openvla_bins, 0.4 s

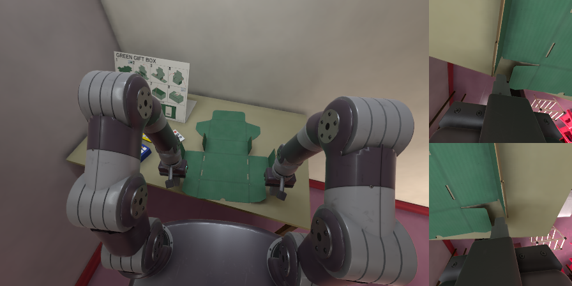R 228 188 695, 1 68 73, 100 6 -7, 0. L -152 157 719, -2 69 72, 99 9 -5, 0. Base. Head 6 53. Camera 710, 0 -60 -80

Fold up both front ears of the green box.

125 136 139 128 128 128 0 131 137 138 128 128 128 2 128 128 128 128 128
